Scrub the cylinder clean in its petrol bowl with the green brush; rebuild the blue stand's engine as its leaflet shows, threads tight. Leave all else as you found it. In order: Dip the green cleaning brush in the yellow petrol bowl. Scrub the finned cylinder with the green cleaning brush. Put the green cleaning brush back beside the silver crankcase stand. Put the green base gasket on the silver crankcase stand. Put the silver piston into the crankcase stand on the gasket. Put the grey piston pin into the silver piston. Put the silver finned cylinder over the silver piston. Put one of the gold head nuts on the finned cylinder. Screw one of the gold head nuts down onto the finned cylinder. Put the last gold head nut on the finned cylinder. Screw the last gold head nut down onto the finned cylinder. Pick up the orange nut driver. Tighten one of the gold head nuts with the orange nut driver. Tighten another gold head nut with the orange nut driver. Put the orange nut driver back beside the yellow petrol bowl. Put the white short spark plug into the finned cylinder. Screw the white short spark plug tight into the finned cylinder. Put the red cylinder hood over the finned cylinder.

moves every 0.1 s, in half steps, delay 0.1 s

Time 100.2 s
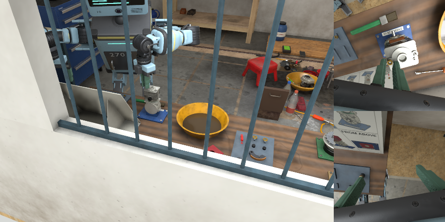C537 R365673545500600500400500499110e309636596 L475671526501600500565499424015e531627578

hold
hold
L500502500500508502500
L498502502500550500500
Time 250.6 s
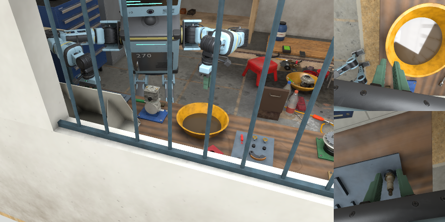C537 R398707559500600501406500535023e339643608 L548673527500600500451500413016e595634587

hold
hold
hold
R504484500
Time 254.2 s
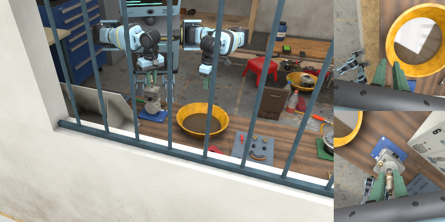C537 R484664524499600497414498450018e421622568 L548673527500600500451500413016e595634587

R500510502
hold
R500502500
R500504500
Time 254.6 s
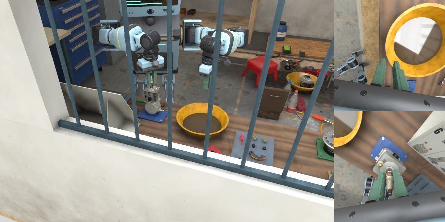C537 R484665524499600497414498450018e421622568 L548673527500600500451500413016e595634587

R500510500
R500512500
R500510500
R500508500
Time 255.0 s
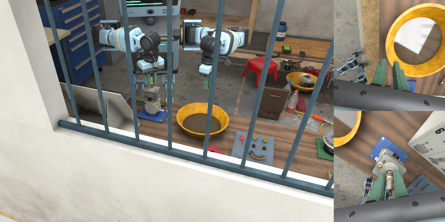C537 R484667524499600497414498450018e421623568 L548673527500600500451500413016e595634587

hold
hold
R500504500
R500502500
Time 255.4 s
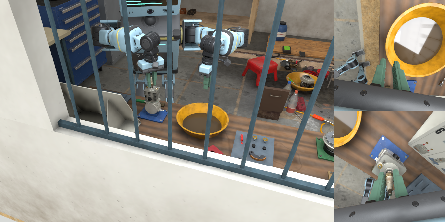C537 R484667524499600497414498450018e420623568 L548673527500600500451500413016e595634587

hold
R498502500
hold
R498502498
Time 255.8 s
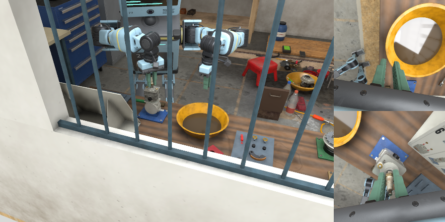C537 R484667524499600497414498450018e420623568 L548673527500600500451500413016e595634587

R500502498
R502502498
hold
R504502498
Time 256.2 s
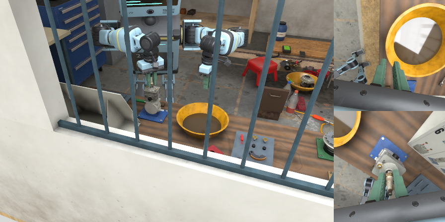C537 R484667523499600497414498450018e421623568 L548673527500600500451500413016e595634587

R504502500
R502500502
hold
R500500504
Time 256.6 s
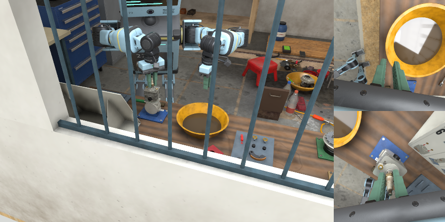C537 R484667523499600497414498450018e421623568 L548673527500600500451500413016e595634587

hold
R498500504
hold
R496500504
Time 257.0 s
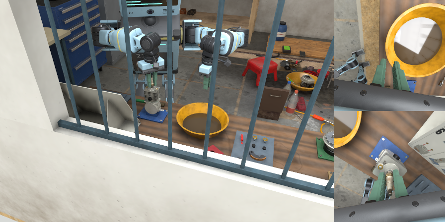C537 R484667523499600497414498450018e420623568 L548673527500600500451500413016e595634587

hold
R498500502
hold
R500500502
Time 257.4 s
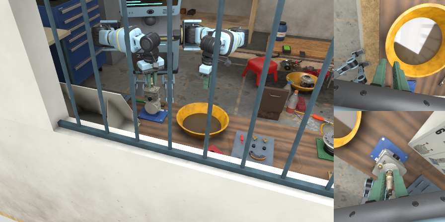C537 R484667523499600497414498450018e420623568 L548673527500600500451500413016e595634587

R500502502
hold
R500504502
hold
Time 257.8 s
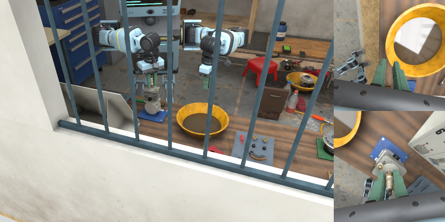C537 R484667523499600497414498450018e420623567 L548673527500600500451500413016e595634587

hold
hold
R500500502502548502500
R500502502500598502500
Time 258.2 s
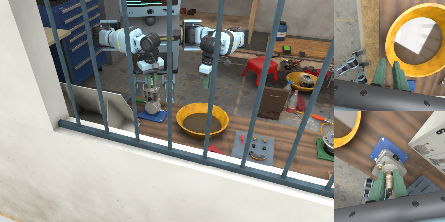C537 R484668523499600498407498463018e421624568 L548673527500600500451500413016e595634587

R500502502500616502500e507488505
R500502504500618504500
R502502504500618504500
R502502504502616504500e513486507
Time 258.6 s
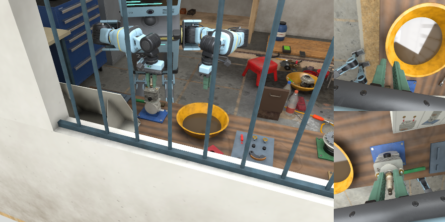C537 R484668523498600499408499538018e422622568 L548673527500600500451500413016e595634587

R504502504502616504500
R504502502502618504500
R504502502502618504500
R506502501502616504500
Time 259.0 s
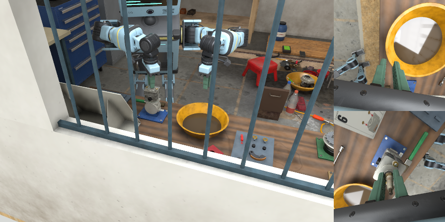C537 R483668523498600501471498596018e423619570 L548673527500600500451500413016e595634587

R506502501502618504500e511486507
R506502499500618504500
R506502499500618504500
R506502499500616502500
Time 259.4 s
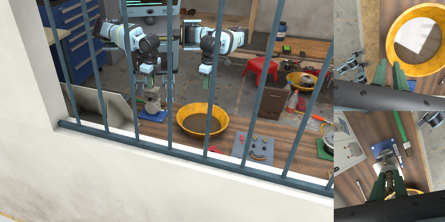C537 R483668524499600503565498576018e424615571 L548673527500600500451500413016e595634587

R506502499500616502500e503480512
R506502499500618502500
R506502499500620502500
R504502500500618504500
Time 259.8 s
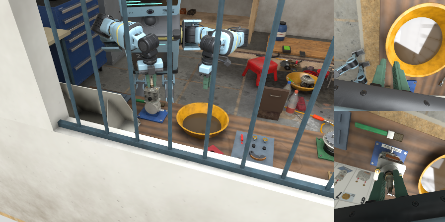C537 R483668524503600502600497497018e424611574 L548673527500600500451500413016e595634587

R504504500500618504500e514476516
R504504500500618504500
R504504500500616504500
R504504502502614504500
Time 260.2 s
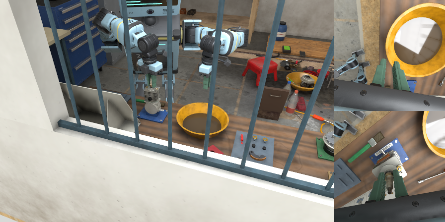C537 R484668524503600499568497427018e426607576 L548673527500600500451500413016e595634587

R502504502502604504500e509494505
R502502502500588504500e495508493
R502498504502554502500
R502494504e495508493
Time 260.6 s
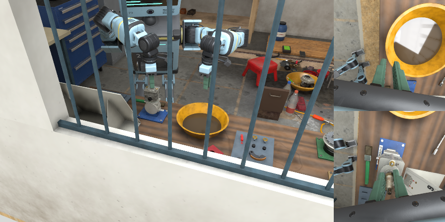C537 R484668523502600497504497400018e427606578 L548673527500600500451500413016e595634587

Re495506495
hold
hold
R500498504500498500511
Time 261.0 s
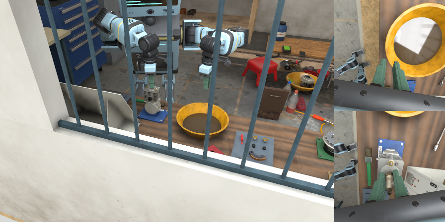C537 R484668523502600498500498400018e426607577 L548673527500600500451500413016e595634587

R500502504500490500500e491512491
R500502502500450500500e479536474
R498502496502408498500
R496500496500388498500
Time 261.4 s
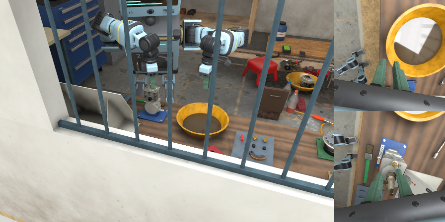C537 R484668524502600498526498403029e423610574 L548673527500600500451500413016e595634587

R498500500500382498500
R500500500500382498500
R500500498500382496500
R500500498500384496500
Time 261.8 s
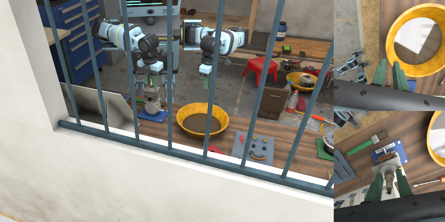C537 R484668524502600501591498459029e421616571 L548673527500600500451500413016e595634587

R498500498500386498500
R500500500500390498500
R500500500500394496500e505508495
R500500500500392496500
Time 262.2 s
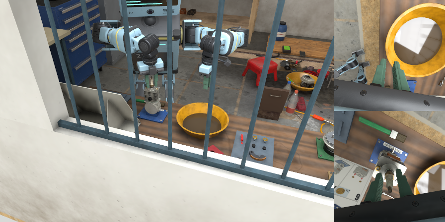C537 R484668524501600503586498551029e422621569 L548673527500600500451500413016e595634587

R500500500500388498500e508504499
R500502500500382498500
R500500500500382498500
R500500500500382496500
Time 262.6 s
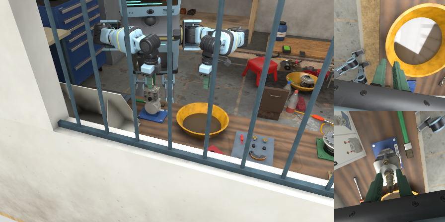C537 R484668524499600503527498596029e423622568 L548673527500600500451500413016e595634587

R500500500500384496500
R500500500500384498500
R502500500500384498500
R502500500500382498500e500504498
